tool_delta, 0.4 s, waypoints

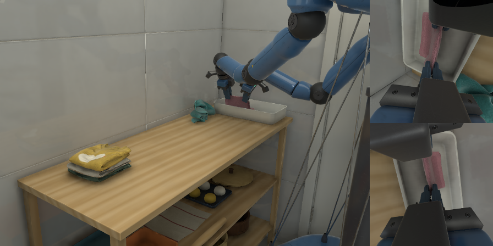R 325 433 1760, -4 84 54, 52 -44 73, 8. L 242 433 1819, 26 90 36, -52 45 -73, 8. Base. Camera 526, 1 31 95, 100 -2 0

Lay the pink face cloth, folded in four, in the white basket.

R493479514511500504497 L500521515488500500496 B500500500
